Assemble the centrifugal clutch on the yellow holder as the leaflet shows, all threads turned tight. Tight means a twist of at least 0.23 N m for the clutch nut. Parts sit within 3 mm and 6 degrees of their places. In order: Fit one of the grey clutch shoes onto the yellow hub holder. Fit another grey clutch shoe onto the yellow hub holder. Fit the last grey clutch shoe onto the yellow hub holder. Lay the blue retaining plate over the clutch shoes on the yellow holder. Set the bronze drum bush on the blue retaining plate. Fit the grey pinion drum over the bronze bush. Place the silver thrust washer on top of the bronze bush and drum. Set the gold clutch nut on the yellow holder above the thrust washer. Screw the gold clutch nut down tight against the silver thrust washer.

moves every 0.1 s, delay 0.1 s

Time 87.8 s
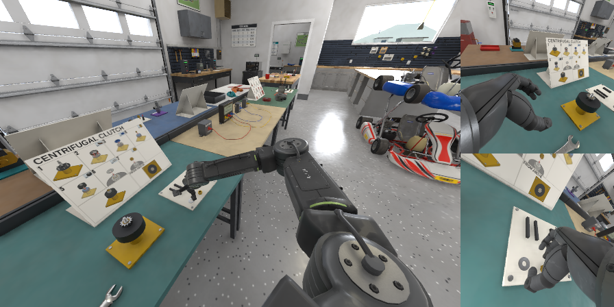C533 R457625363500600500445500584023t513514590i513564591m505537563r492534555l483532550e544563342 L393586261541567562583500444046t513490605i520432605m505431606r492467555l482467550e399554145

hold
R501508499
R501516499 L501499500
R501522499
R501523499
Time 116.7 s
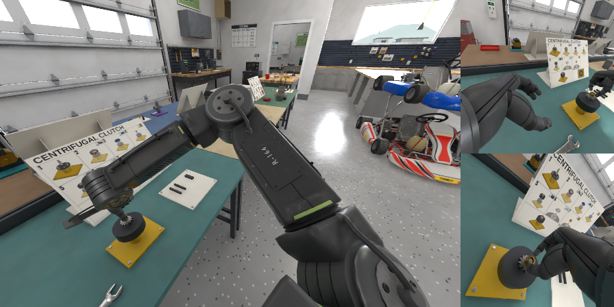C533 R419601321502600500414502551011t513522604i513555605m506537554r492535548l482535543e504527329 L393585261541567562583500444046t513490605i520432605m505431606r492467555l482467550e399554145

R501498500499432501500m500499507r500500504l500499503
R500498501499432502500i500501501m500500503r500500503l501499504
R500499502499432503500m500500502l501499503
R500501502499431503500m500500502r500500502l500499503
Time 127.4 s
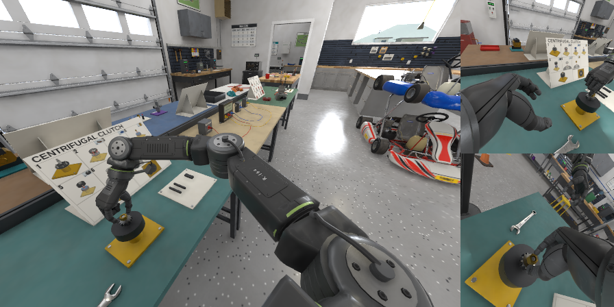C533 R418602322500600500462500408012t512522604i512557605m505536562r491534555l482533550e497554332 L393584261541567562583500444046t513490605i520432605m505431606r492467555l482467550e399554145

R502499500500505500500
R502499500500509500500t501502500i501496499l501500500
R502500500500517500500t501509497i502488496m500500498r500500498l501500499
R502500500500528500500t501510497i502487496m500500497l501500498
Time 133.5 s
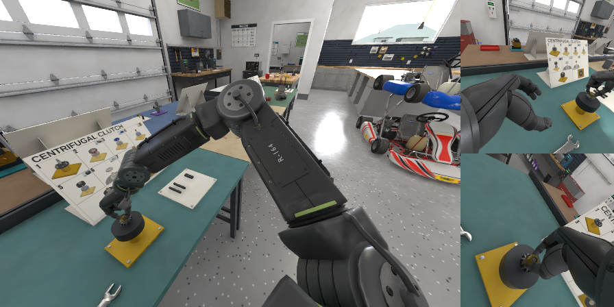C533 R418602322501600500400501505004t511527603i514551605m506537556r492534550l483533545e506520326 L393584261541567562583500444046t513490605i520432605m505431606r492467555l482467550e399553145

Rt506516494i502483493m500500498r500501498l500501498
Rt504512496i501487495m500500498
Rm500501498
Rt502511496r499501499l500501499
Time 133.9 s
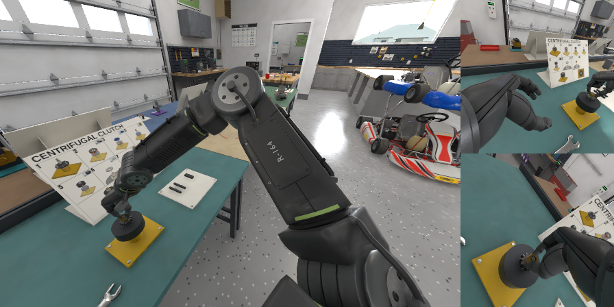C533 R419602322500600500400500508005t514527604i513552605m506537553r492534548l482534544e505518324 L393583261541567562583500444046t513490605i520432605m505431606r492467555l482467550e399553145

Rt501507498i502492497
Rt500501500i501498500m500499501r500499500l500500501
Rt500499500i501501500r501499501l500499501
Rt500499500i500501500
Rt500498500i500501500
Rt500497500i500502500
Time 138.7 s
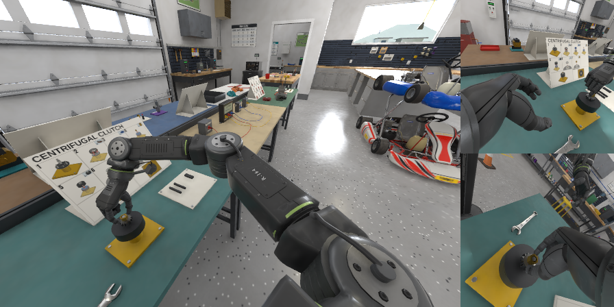C533 R418602322500600500462500407009t513524605i513555606m505536562r492534555l482533550e497553332 L393584261541567562583500444046t513490605i520432605m505431606r492467555l482467550e399553145

R502500500500520500500t500502499i500497499m500501500r499500500l501500500
R502499500500532500500t501511497i502488496m500500499r500500499l500500499e525488512
R502499500500544500500t502520492i504478491m500500497r500500498l500500498
R502499501500556501500t504527488i505472487m500500497
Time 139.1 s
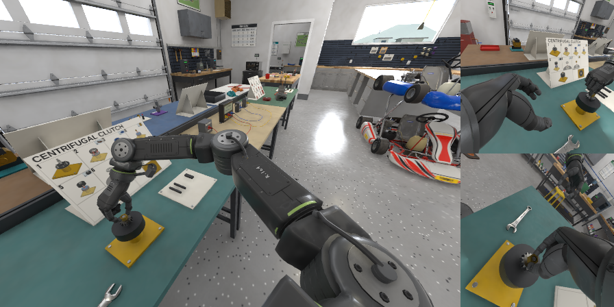C533 R418602322501600501443501418004t512527604i513552605m505537561r492534554l482533549e504550335 L393584261541567562583500444046t513490605i520432605m505431606r492467555l482467550e399553145

R502499500500564501500t504525489i505474488m500500497r500500498l501500498e529452503
R502499500500565502500t503523490i504476489m500500497r500500498l501501498
R502499499499563502500t503521492i503479491r500500498
R503499499499559502500t503517493i503483493m500500497r500500498l500500498
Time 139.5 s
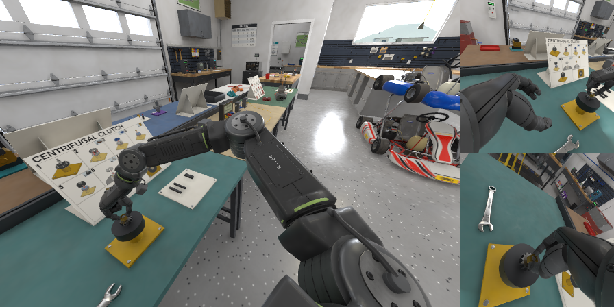C533 R418602322502600501402502479004t512528604i515551605m505537557r492534551l482534546e509533334 L393584261541567562583500444046t513490605i520432605m505431606r492467555l482467550e398553145

R503499500499555502500t503514495i501486495r500500498l500500498e477438458
R503499500499554501500t505510497i499491497m500500498r500500498e480467472
R503500500500559501500m500501498r500500498l500500498e484500491
R502499501501565501500t505508498i500491497r500501498l500501498e481519501
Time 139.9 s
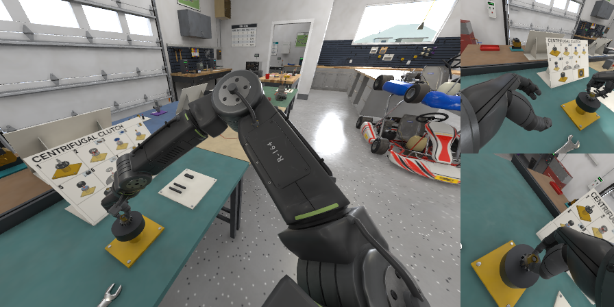C533 R419602322502600499405502531004t511528604i514552605m505537554r492534549l482534544e504519325 L393584261541567562583500444046t513490605i520432605m505431606r492467555l482467550e399553145

R501499501502570502500t504507498e473531502
R501499500502572501500t503510497i501487496
R501500499502573500500t502513495i502486495r499501499e453512473
R501500499501573500500t501515495e448500457
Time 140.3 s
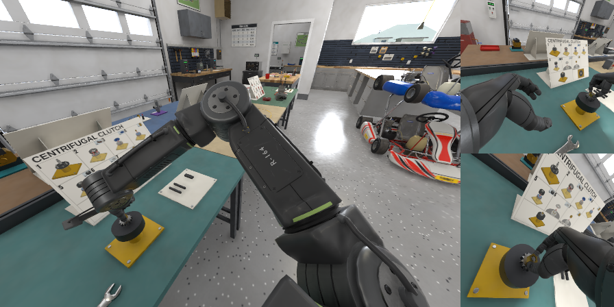C533 R418602322500600499450501587005t514526604i513551605m505538553r492535547l482535543e494526323 L393584261541567562583500444046t513490605i520432605m505431606r492467555l482467550e399553145

R502500499501574499500r500501500e446495445
R502499499501570499500t502517494i502487495r500501500e448494437
R501499499501552499500t503518494e462496448
Rt503517494
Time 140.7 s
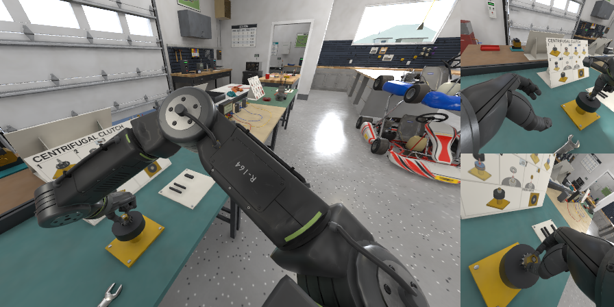C533 R419603322500600499524501597005t513526604i513550604m505538553r492536547l482535543e479524306 L393584261541567562583500445046t513490605i520432605m505431606r492467555l482467550e399553146

R501498499501513500500t503518493i502487495
hold
R501499499
hold
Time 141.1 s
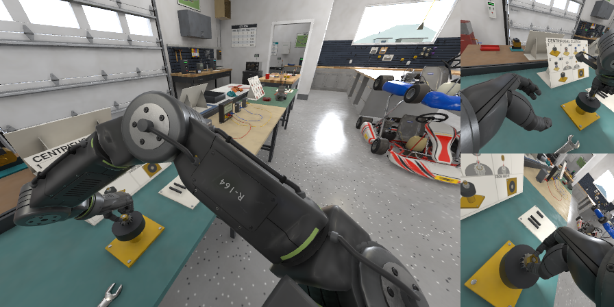C533 R419602322500600500541500591005t513526604i513550604m505538553r492536547l482535543e477524302 L393584261541567562583500444046t513490605i520432605m505431606r492467555l482467550e399553146

Rt503514495i502489496
R502498500500496500500t501505499i501496499
R502496500500490500500t500499500i500501500e506498508
R502495500499477500500t500499500e515496519
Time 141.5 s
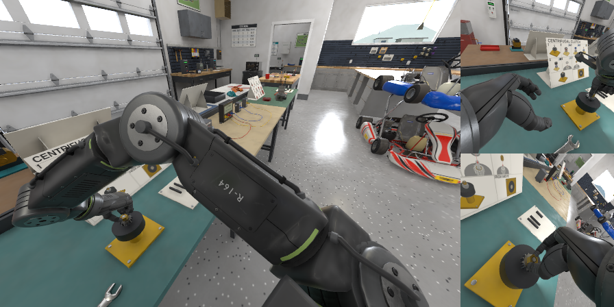C533 R419602322500600501538500592007t513525604i513551605m505538553r492536547l482535543e478523303 L393584261541567562583500444046t513490605i520432605m505431606r492467555l482467550e399553145

R502494499499464500500t500499500i499502500e525497531
R502494500499448500500t500499500i500502500e534496539
R501495499499436500500e544500547
R501497499500428500500e553513556
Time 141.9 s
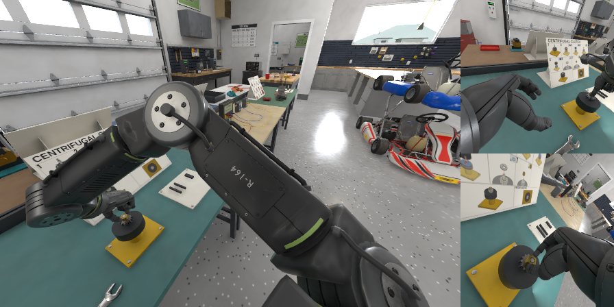C533 R419601322500600500501500600010t513523604i513554605m505538553r492536547l482535543e487522313 L393584261541567562583500444046t513490605i520432605m505431606r492467555l482467550e399553145

R501498499500424501500t500499500
R502498500500423501500i500501500m500499504r500500503l501498502
R502498500500423501500i500502500m500500505r500499504l500498505
R502499500500425501500t500499500m500500505r500498506l500499503
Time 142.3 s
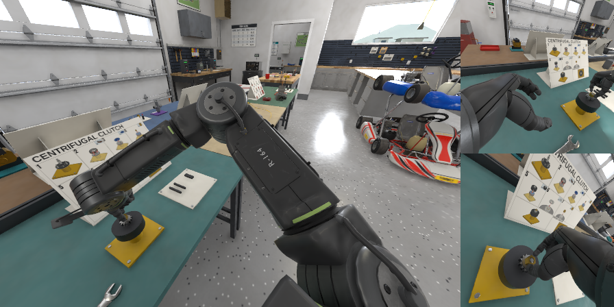C533 R419600322502600499428502570011t513523604i513555605m505537555r492536549l482534544e503527328 L393584261541567562583500444046t513490605i520432605m505431606r492467555l482467550e399553145

R502499500500429502500m500498504l500500502
R501498502499432502500i499501500m500499503r500500502l500500501e522534521
R500498502499435503500m500500503r500500502
R499499502498434502500l500500501
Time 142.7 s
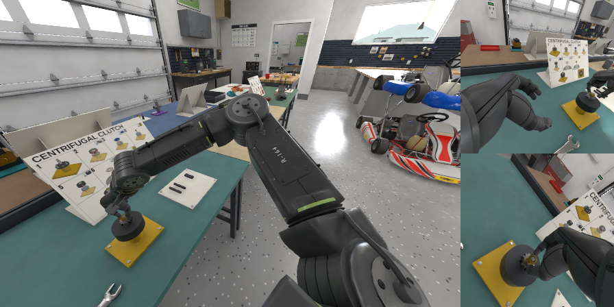C533 R419600321503600501400503492012t513522604i513557605m506536561r492534554l482533547e512536335 L393584261541567562583500444046t513490605i520432605m505431606r492467555l482467550e399553145

R499500501498430502500l501500501e484556505
R500502500498426501500m500500501l501500501
R501505499497423501500r500500501l500500501e451538482
R501505497496432502500l500500502e447522476
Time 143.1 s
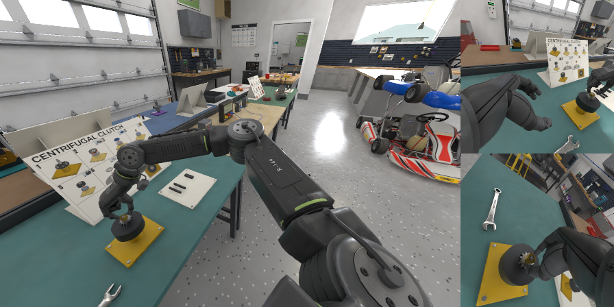C533 R418601322502600503426503433012t513522604i512557605m506536562r492534555l482533548e504552335 L393584261541567562583500445046t513490605i520432605m505431606r492467555l482467550e399553145

R501504497497454502500e462508480
R501501497498476501500
hold
R502499499500497500500
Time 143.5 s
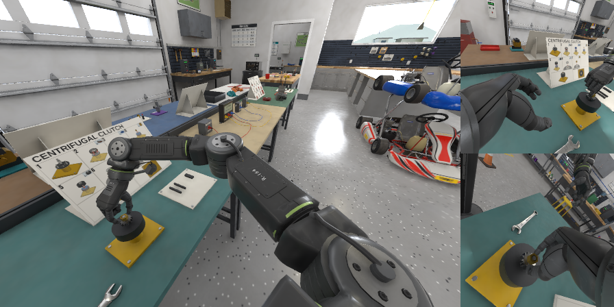C533 R418602322500600500467500406012t513522604i512557605m506536562r492534556l482533550e496554331 L393584261541567562583500444046t513490605i520432605m505431606r492467555l482467550e399553145

hold
hold
hold
R502500500500502500500t500504500i500497500
R502499500500505500500
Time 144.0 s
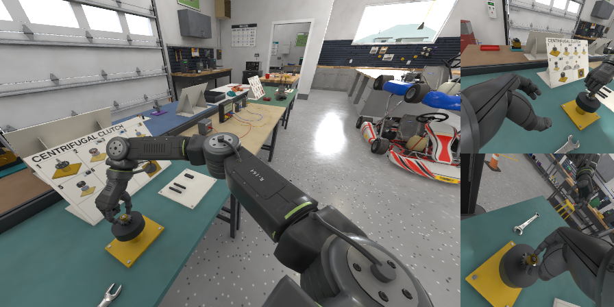C533 R418602321500600500468500405011t513523604i512557605m506536562r492534556l482533550e495554331 L393584261541567562583500444046t513490605i520432605m505431606r492467555l482467550e399553145

R502499500500511500500i500496500
R502499500500519500500t500502500i501496500
R502500500500532500500t500506499i501494499r500500499
R502500501500544500500t502517494i503484494m500500498r500500497l500500498e534484515
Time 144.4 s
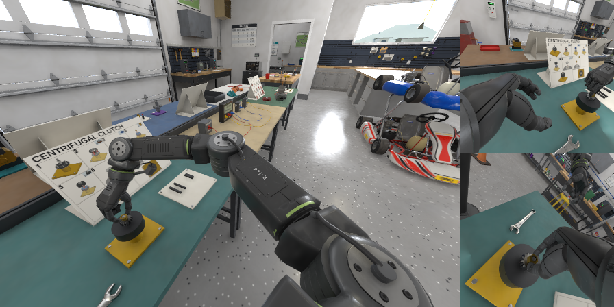C533 R418602322501600501447501415005t512527604i513553605m506536562r492534555l482533550e500553333 L393584261541567562583500444046t513490605i520432605m505431606r492467555l482467550e399553145

R502499500500555501500t503526489i504474488m500500497
R502499500500561501500i504476488l501500498
R502499500500564502500i503475489m500500497r500500498l501501498e521445497
R502499499499564502500t504523490i503477489m500500497r500500498
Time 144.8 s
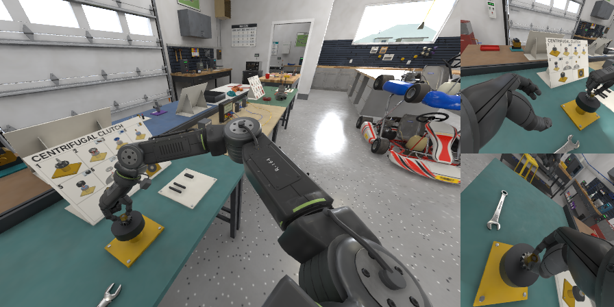C533 R418602322502600502406502465003t512528604i515552605m506536558r492534552l483533547e509542336 L393583261541567562583500444046t513490605i520432605m505431606r492467555l482467550e399553145

R502499499499561502500t504522491i502479491r500500498l500500498
R503499500499556502500t503519493i502483493m500500497r500500498l500500498e480435463
R502498501499542502500t503516494i502485495r500500498
Rt505514495i501487495m500500498r500500498l500500498
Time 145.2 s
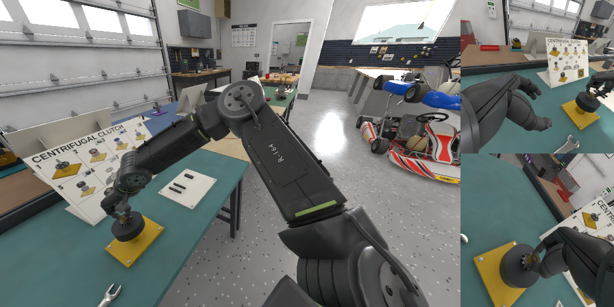C533 R419603322501600500402501520004t512528604i513552605m506536555r492534550l482534545e506522327 L393584261541567562583500444046t513490605i520432605m505431606r492467555l482467550e399553146

R502498501500512502500t504513496i502488496m500501498r500501498
R502499501500505501500t503511496i501490496l500501499
Ri501490497r500501499l500501499
R501499499m500501499
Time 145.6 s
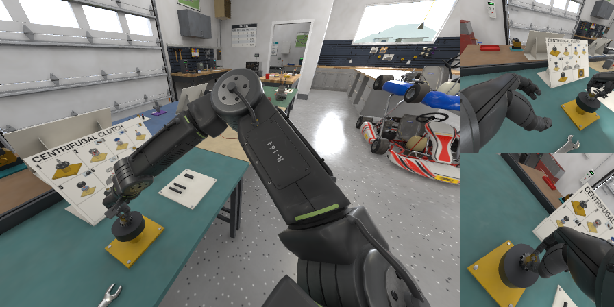C533 R419603322500600500404500526005t514527604i513552605m506537553r492535548l482534543e505519325 L393584261541567562583500444046t513490605i520432605m505431606r492467555l482467550e399553145

Rt501515495i502486495r499501499l500501499
hold
R501498500500497500500t501506498i501494498r500501500e503505504
R501497499500492500500t500499500i500501500m500499501r501499501l500499501e507510509
R501495500500480500500t500499500i500502500e514523519
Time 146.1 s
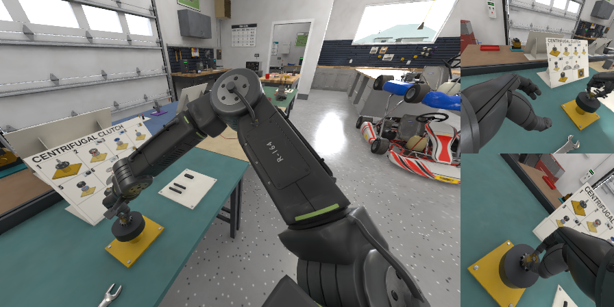C533 R418602322500600500403500524006t514526604i513553605m506538553r492536548l482535543e505520326 L393584261541567562583500444046t513490605i520432605m505431606r492467555l482467550e399553145

R501494500500467500500t500498500i500502500e520539528
R501495500500453500500i500502500e521563535
R502497501499442500500i500501500
R502501502499433500500
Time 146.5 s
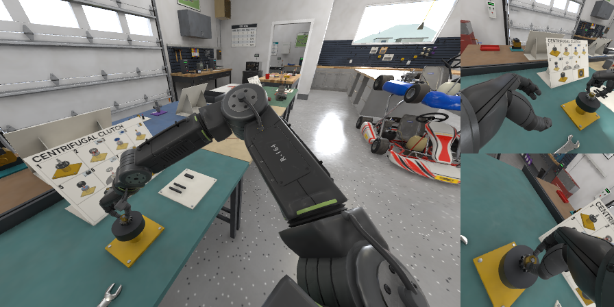C533 R418601321501600501400501490009t514525604i513555605m506537553r492535548l481534544e511535335 L393584261541567562583500444046t513490605i520432605m505431606r492467555l482467550e399553145

R502505502498429501500t500499500m500500501r500500501
R502505499497441502500t500498500i500501500m500500504r500499502l501499503
R502503498497462502500
Rm500500503
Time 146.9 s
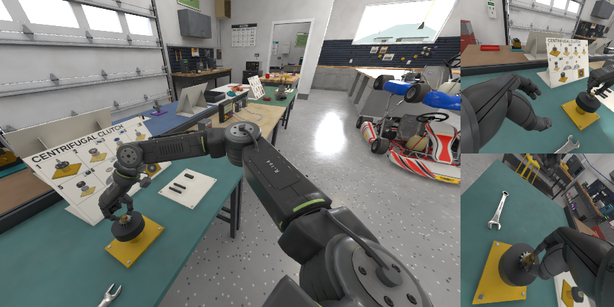C533 R418602322501600500432501427011t514523604i513556605m506537557r492534550l482533546e506552336 L393584261541567562583500445046t513490605i520432605m505431606r492467555l482467550e399553145

Rt499499500m500500503r499500502l500500501
Ri499501500m500500504l500500501
Rl500500501
Rm499500503r500500504l500500503
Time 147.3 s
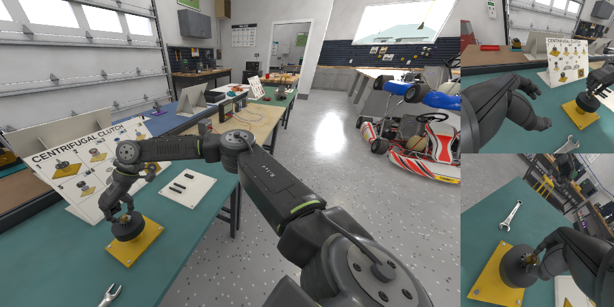C533 R418602322500600500437500423012t513522604i513557605m506537560r492534552l482533547e504553336 L393584261541567562583500444046t513490605i520432605m505431606r492467555l482467550e399553145

R501500500500501500500t499504500i500496500
R502500500500503500500
R502500500500509500500i500496500e506494502
R502499500500516500500t501503499i501496499
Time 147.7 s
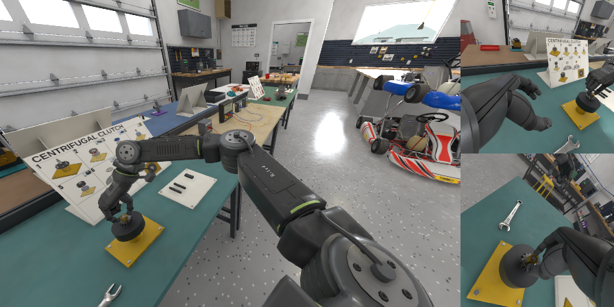C533 R418602322500600500434500425007t512526604i513554605m505537562r492534555l482533550e505553336 L393584261541567562583500444046t513490605i520432605m505431606r492467555l482467550e399553145

R502499500501528500500t501513496i502486495m500500498r500500498l500500499
R502499500501541500500t503523491i504477490m500500497l501500498
R502499500500551501500t504526488i505473487r500500497e518459500
R502499500500557501500t504526488m500500497l501500498
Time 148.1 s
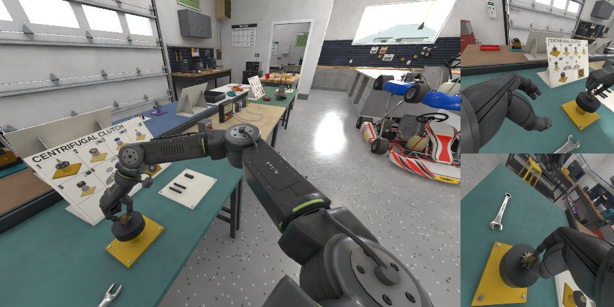C533 R418603322501600501411502454003t512528603i513552604m505537560r492534553l482533548e510546337 L393584261541567562583500444046t513490605i520432605m505431606r492467555l482467550e399553145

R502499500499559502500r500500498l500500498
R503499499499559501500t503524489i504476489m500500497r500500498l500500498e491449480
R503499499499560501500t503522491i504479491r500500498l500500498e487472485
R502499500500564501500t503518493i503481492m500500497r500500498
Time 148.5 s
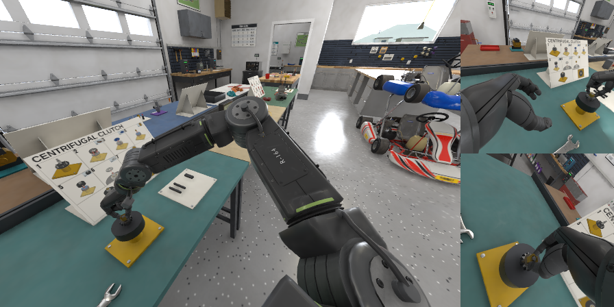C533 R419603322502600500401502516003t512529603i513552605m505537557r492534551l482533546e509529332 L393584261541567562583500444046t513490605i520432605m505431606r492467555l482467550e399553145

R501499500501568502500t503515495i503483494r500500498l500501498
R501499500501572502500t503513496i503485495m500500498r500501498e459493475
R501499500502573502500t501512496i502486495m500501498l500501498
R501499500502574501500t501511496i501487495r500501499e448496463
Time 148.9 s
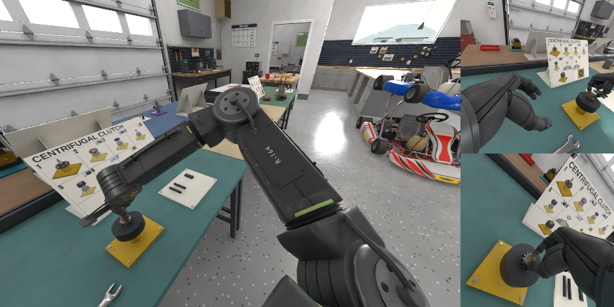C533 R419603322501600499430502572004t513528604i514552605m505537554r492534548l482534544e499527326 L393584261541567562583500444046t513490605i520432605m505431606r492467555l482467550e399553145

R501500499501572500500i501489496l500501499e448494456
R502499499501554499500t502514495r500501499
R502499498501533499500t503519493i502486495
Rt504522491i503483493
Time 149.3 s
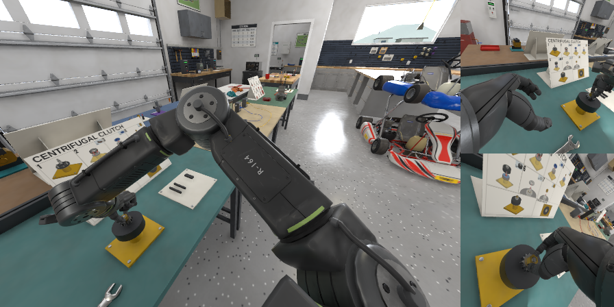C533 R419603322500600499492501600005t511526604i513551604m505538553r492535547l482535543e487526316 L393584261541567562583500444046t513490605i520432605m505431606r492467555l482467550e399553146

R502499499i503482493r499501499
Rt504521492
hold
Rt503516495i503486495
